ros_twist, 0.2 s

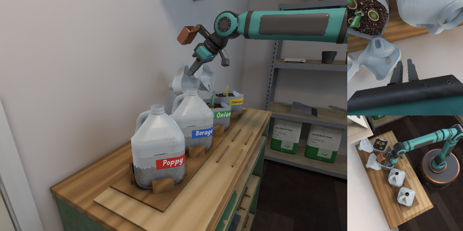R 743 189 294, 62 21 -76, -32 95 0, 14. Camera 124 787 436, 73 -59 -36, -64 -77 -2

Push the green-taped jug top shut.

twist: {linear: {x: 0.204, y: -0.045, z: 0.090}, angular: {x: 0.00, y: 0.00, z: 0.00}}
gripper: {position: 0.014}
